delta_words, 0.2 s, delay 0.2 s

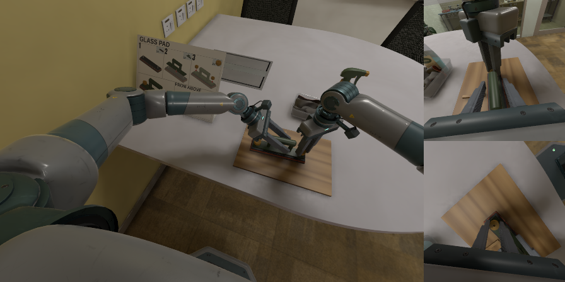R 346 605 410, 0 100 0, -93 0 -37, 27. L 281 591 431, 78 57 -25, -30 0 -95, 50. Base. Head 22 53. Camera 661, 0 80 60, 100 0 0

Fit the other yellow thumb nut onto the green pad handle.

R down 1 cw 14 close 26 L left 1 close 40 B500500500
